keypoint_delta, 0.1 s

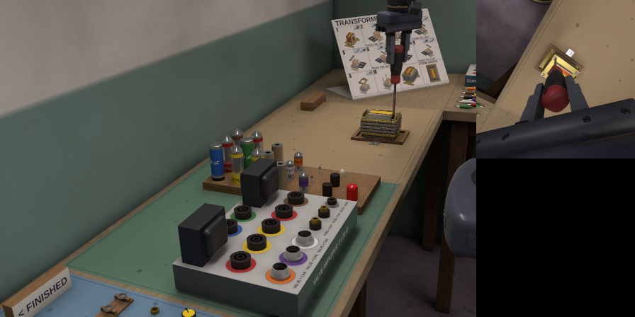R 396 295 1384, -1 100 2, -91 -1 -42, 32. Base. Camera 1329, -2 37 93, 100 7 0

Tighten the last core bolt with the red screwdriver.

R501501500492501496508501504 B500500500
